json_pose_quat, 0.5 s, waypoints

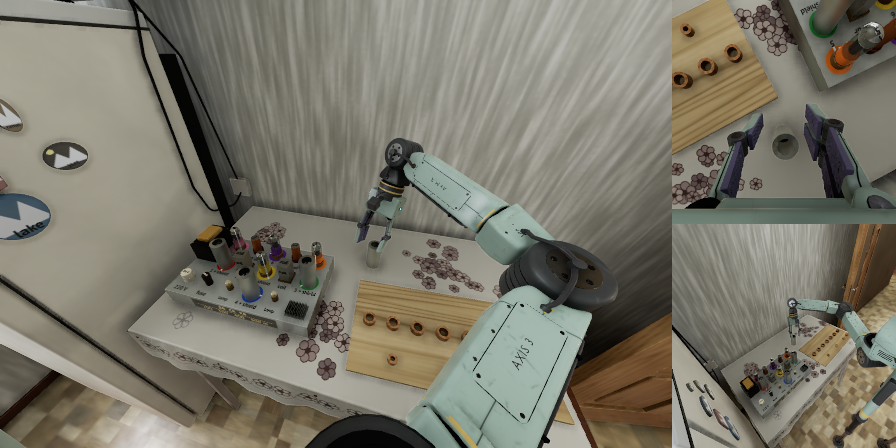R 716 99 134, -29 17 -94, 36 93 6, 53. Base. Head 20 38. Camera 237 30 565, 74 27 -62, 34 -94 0
{"arm": {"position": [0.716, 0.099, 0.134], "rotation": [0.162, -0.174, -0.970, -0.059], "gripper": 0.053}, "base": [0.000, 0.000, 0.000], "head": [0.350, 0.663]}

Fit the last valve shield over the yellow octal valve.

{"arm": {"position": [0.755, 0.094, 0.173], "rotation": [-0.002, -0.124, -0.992, -0.001]}}
